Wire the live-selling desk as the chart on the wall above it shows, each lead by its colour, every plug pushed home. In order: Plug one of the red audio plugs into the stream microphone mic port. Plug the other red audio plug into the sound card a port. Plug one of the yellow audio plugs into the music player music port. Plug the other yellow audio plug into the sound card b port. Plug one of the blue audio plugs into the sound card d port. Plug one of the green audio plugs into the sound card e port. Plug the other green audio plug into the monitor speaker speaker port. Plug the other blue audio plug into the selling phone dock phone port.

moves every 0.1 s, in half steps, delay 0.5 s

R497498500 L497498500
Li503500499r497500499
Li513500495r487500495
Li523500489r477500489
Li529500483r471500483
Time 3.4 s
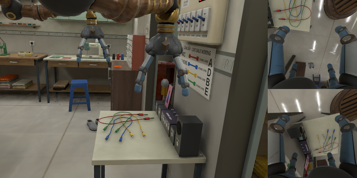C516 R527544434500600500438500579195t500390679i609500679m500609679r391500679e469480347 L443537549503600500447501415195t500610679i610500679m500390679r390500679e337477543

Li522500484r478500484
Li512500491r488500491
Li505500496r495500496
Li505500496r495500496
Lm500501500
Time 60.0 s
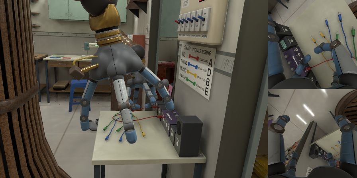C516 R499550373525597503490500600195t500390679i609500679m500609679r391500679e402447312 L515587484511590458403500476023t500521662i646500658m500479663r354500658e459489600

Li505500495r498500497
Li498500502r507500506
Li487500511r513500510
Li487500511r513500510
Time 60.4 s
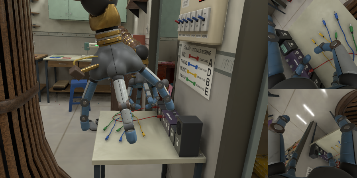C516 R499550373525597503490500600195t500390679i609500679m500609679r391500679e402447312 L515587483507590457402500482023t500521662i646500658m500479663r354500658e462487599

Li487500510r514500509
Li486500509r514500509
Li486500509r515500508
Li485500508r515500507
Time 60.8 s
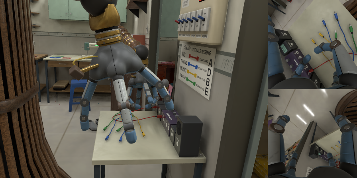C516 R499550373525597503490500600195t500390679i609500679m500609679r391500679e402447312 L515587483507590457402500482023t500521662i646500658m500479663r357500660e462487599

Li485500507r515500507
Li484500507r516500506
Li484500506r516500505
Li484500505r516500505
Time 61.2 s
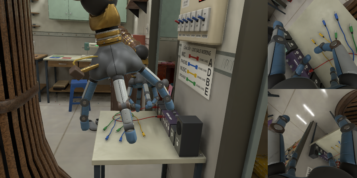C516 R499550373525597503490500600195t500390679i609500679m500609679r391500679e402447312 L515587483507590457402499482023t500521662i621500676m500479663r378500674e462487599

Li484500505r516500504
L497500503500502500500i484500504r516500503
L497502503i483500503r516500502
L497504503499504502500i483500503r516500502
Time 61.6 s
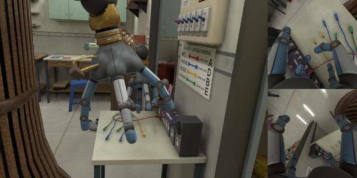C516 R499550373525597503490500600195t500390679i609500679m500609679r391500679e402447312 L515587483507590457402499482023t500521662i606500683m500479663r395500681e462487599

L496506505497508503500t500501500i483500502r516500501
L496508507496510505500i483500501r514500500
L498510509495510506500i483500500r510500499
L498510506495510506500i483500499r507500499
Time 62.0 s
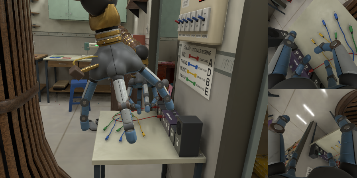C516 R499550373525597503490500600195t500390679i609500679m500609679r391500679e402447312 L515587483507590457401499483022t500521663i586500689m500479663r414500685e462487599

L498510506495512506500i483500499r506500499
L496512507496512505500i483500498r506500498e516492490
L496510507496510505500i484500497r505500498e514494491
L496508505496508505500i484500496r505500498e508500491
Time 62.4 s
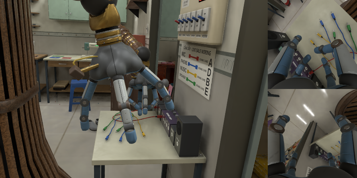C516 R499550373525597503490500600195t500390679i609500679m500609679r391500679e402447312 L514589484502589454401496489023t500521663i564500691m500479663r433500686e464486599

L496506505496508505500i484500496r505500498
L496504505i484500495r505500498
L497502503499502502500i485500494r505500498
L497502503i485500494r505500498
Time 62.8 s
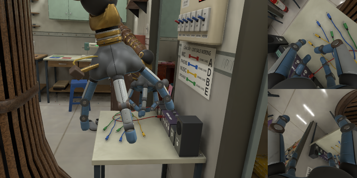C516 R499550373525597503490500600195t500390679i609500679m500609679r391500679e402447312 L514592485494587452400492498023t500521663i543500690m500479663r441500684e467484598

Li485500493r504500498
Li486500492r503500498
Li486500492
Li492500494r501500499
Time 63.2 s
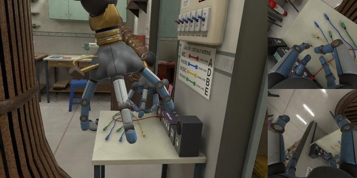C516 R499550373525597503490500600195t500390679i609500679m500609679r391500679e402447312 L514593486489586450401489502023t500521663i523500684m500479663r447500682e468484597

Li487500491
Li487500490
Li488500490
Li488500489
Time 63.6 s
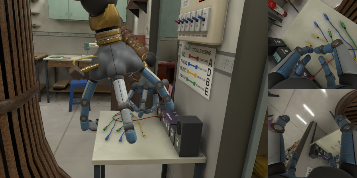C516 R499550373525597503490500600195t500390679i609500679m500609679r391500679e402447312 L514594486489586450401489503023t500521663i503500674m500479663r452500679e467485597

Li490500490
Li492500491
Li495500493
Li497500495
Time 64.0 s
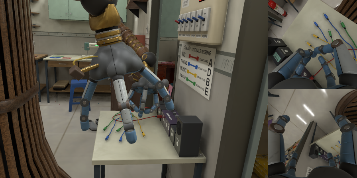C516 R499550373525597503490500600195t500390679i609500679m500609679r391500679e402447312 L514594486489586450401489503023t500521663i490500665m500479663r453500679e467485597

Li498500495
Li498500495
Li498500495
Li499500495
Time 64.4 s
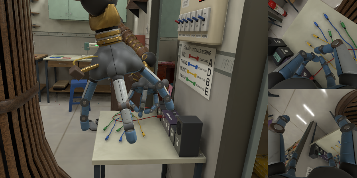C516 R499550373525597503490500600195t500390679i609500679m500609679r391500679e402447312 L514594486489586450401489503023t500521663i479500653m500479663r453500679e467485597

Li499500495r506500501
Li499500495
Li499500495r514500495
Li499500495r514500495
Li499500495r514500495
Li499500495r513500494
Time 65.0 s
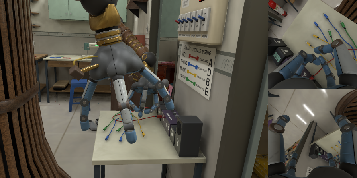C516 R499550373525597503490500600195t500390679i609500679m500609679r391500679e402447312 L514594486489586450401489503023t500521663i475500643m500479663r453500679e467485597

Li499500495r513500493
Li499500495r513500493
Li500500495r512500492
Li500500495r512500492
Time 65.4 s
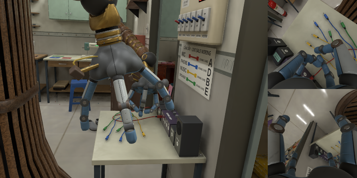C516 R499550373525597503490500600195t500390679i609500679m500609679r391500679e402447312 L514594486489586450401489503023t500521663i474500637m500479663r468500675e467485597

Li500500495r511500491
Li500500495r511500491
Li500500495r510500490
L497500500i500500495r510500490
